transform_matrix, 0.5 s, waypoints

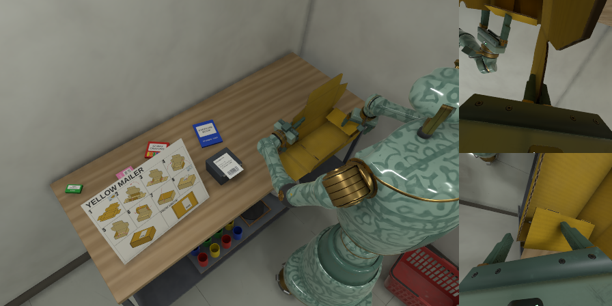R 414 -247 876, 25 -3 -97, 70 70 16, 98. L 521 -5 952, 21 -96 18, 98 21 0, 2. Base. Camera -220 761 2057, 52 -28 -80, -46 -89 1
right matrix: -0.671 0.698 0.249 0.414 0.714 0.699 -0.032 -0.247 -0.197 0.157 -0.968 0.876; gripper: 0.098
left matrix: 0.039 0.977 0.209 0.521 -0.176 0.213 -0.961 -0.005 -0.984 0.000 0.181 0.952; gripper: 0.002
base: 0.000 0.000 0.000

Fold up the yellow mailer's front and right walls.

right matrix: -0.616 0.725 0.308 0.432 0.768 0.640 0.028 -0.237 -0.176 0.254 -0.951 0.877; gripper: 0.081
left matrix: 0.027 0.977 0.213 0.521 -0.177 0.215 -0.961 -0.004 -0.984 -0.011 0.179 0.951; gripper: 0.000
base: 0.000 0.000 -0.001
